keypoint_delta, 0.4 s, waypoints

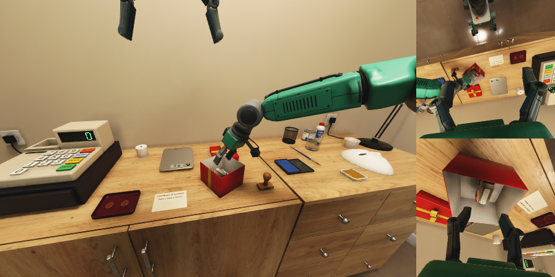R 58 300 471, -34 91 25, -76 -10 -64, 57. L -53 -50 261, 0 100 0, -99 0 -17, 116. Base. Camera 1325, 0 41 91, 100 0 0

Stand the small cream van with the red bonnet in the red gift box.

R517432478502501498501501500 L501500500500500501500500501 B500500500
